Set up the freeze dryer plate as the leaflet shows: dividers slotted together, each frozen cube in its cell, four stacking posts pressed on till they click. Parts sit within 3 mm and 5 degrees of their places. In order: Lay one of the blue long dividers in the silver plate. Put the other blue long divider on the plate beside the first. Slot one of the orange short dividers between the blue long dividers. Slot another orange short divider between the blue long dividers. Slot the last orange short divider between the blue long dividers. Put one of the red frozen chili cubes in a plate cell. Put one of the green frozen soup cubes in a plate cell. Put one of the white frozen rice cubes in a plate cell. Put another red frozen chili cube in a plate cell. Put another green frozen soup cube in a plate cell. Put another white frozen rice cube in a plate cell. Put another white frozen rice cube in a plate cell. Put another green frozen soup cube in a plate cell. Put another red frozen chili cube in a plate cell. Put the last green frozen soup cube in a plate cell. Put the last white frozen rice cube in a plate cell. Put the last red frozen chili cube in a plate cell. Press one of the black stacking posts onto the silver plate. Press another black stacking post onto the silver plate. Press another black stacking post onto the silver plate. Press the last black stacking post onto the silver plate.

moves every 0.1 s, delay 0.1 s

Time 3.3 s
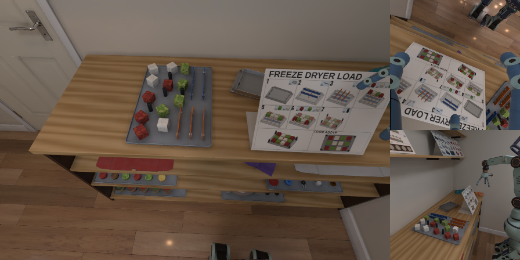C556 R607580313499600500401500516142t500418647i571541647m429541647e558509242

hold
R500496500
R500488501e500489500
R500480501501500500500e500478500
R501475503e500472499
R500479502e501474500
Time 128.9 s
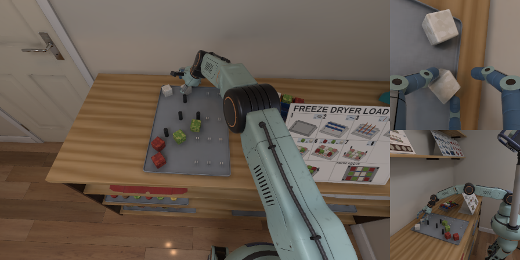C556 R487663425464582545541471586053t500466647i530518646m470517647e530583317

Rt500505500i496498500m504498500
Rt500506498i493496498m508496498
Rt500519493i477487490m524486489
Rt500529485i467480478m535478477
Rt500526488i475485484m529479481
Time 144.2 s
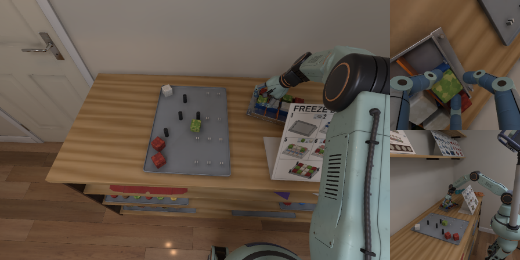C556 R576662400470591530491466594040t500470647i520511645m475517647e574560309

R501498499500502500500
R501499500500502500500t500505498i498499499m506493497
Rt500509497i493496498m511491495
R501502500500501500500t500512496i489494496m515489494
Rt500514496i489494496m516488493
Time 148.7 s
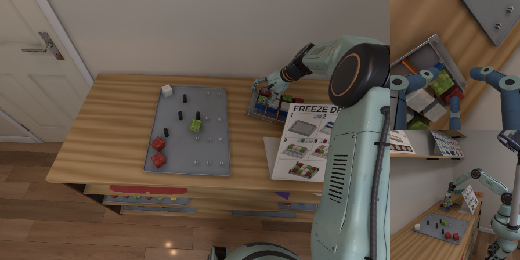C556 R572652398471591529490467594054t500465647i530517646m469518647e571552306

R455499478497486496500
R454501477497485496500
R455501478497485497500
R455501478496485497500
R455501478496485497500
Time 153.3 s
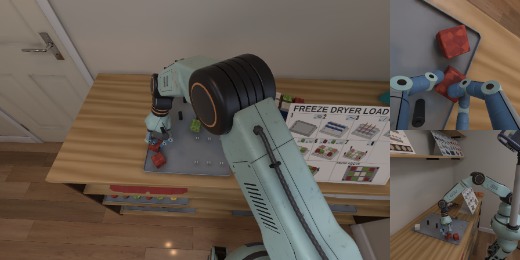C556 R460663341476593471404481518021t500473645i497498629m492523641e512554299

R503463501t500511497i517510513m492477500
R509457504500499500500t501510497i516511510m492482500
R525469511500498500500t501509497i510506505m497489499
R540485518500498499500t501518493i497498498m512483492
R547494521499497499500t501523490i487492492m524479486
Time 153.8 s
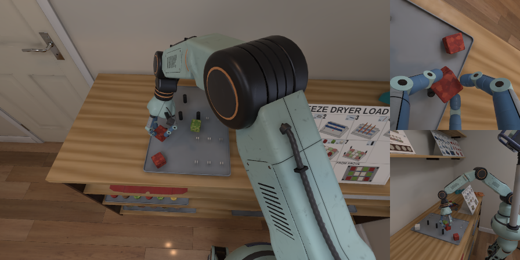C556 R468646345476593471403481517036t500470647i515509643m474515647e518545296

R549496520500497500500t501517493i493496496m518483490
R549497519500497500500t501511496i503502502m512484494
R549497519500497499500t501508497i511506506m505485496
R551498519500497499500t501506498i512507506m503488497
R550498518500497499500t500505499i510505504m503491498
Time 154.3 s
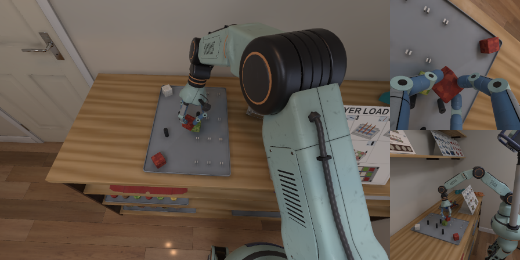C556 R495644355478593470403481511033t500471646i513508642m475516647e530545300

R551498518500497499500t500504499i507504502m503493498
R550498516500497500500t500504499i505503502m504495499
R550498515500497500500t500504499i504502501
R551499515500497499500t500505499i501501501m506494498
R551500514t500505498i499500499
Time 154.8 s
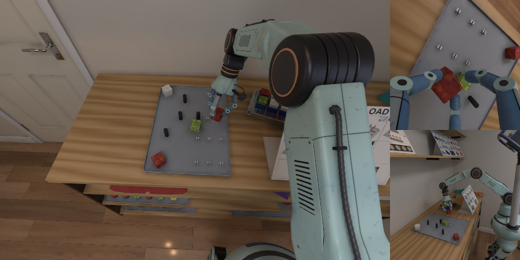C556 R523643364480593468402481506042t500470647i523513645m473516647e543548305

R552500512500498499500
R553500511500497499500i499500500
R552500510501497500500t500506499i499499500m507493497
R553501508501497500500t500509497i495497498m511491495
R552501505500497499500t500510497m512490495
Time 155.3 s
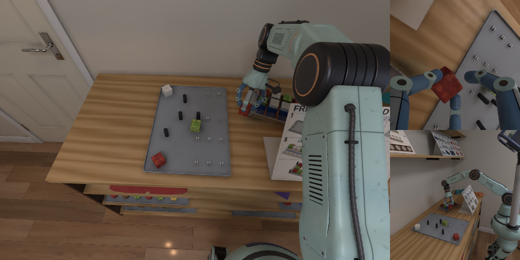C556 R552643371481593468402481501041t500470647i521512645m474516647e557554309

R552502503500497499500t500509497i497498499m509491496
R552503501500497500500t500507498i501500501m507490497
R553503499500497500500t500506498i503501501m505491497
R554503498500497499500t500505498i504502501m503492498
R552503498500497499500t500504499i504503501m502493498
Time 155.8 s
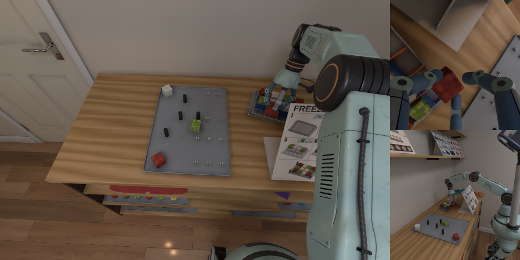C556 R582644371483593467402480496038t500470647i519511644m475516647e571561311

R552504498500497499500
R549506498500497499500t500508498i498499500m508491497
R544508498t500512496i492496497m513489494
R528512499500499500500t500513496i491495497m515488494
R514516499500499500500t500511497i495497498m512489495
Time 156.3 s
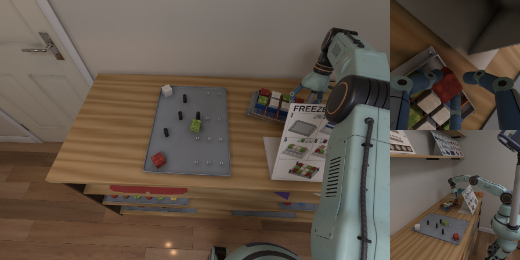C556 R608648370485593466402481491037t500471647i518510644m475516647e584574312

R504511500t500508497i501500500m508489496
Rt500506498i505503502m504490498
Rt500505498i507504502m502491498
Rt500504499i506504503m501493499
Rt500504499i505503502m502495499
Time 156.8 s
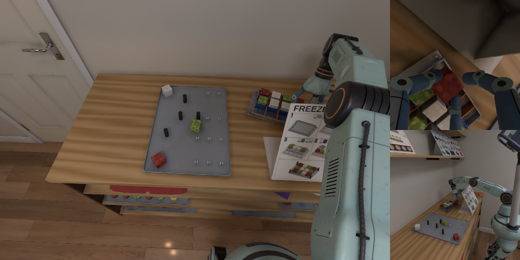C556 R610652370485593466402481491039t500470647i519511644m475516647e586578312

Rt500506498i501500500m506493497
Rt500508498i497498499m508492497
R498500500 B500499500
R496500500t500509497i496498498m509491496 B500497500
R494499501t500508497i498499499 B500494500
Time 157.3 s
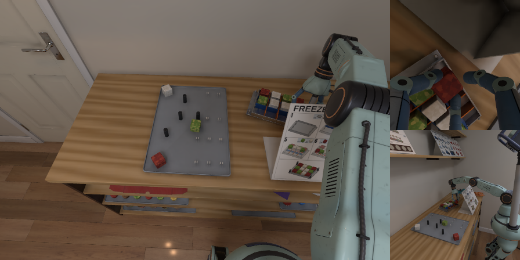C556 R609652370485593466402481491039t500470647i519511645m475516647e586578312

R493500500t500506498i501501500m506492497 B501492500
R491500500t500505498i503502501m504493498 B501490500
R488500501m504492498 B502488500
R487500501t500507498i501500500m506491497 B502487500
R486500501t500509497i496498499m509489496 B502486500
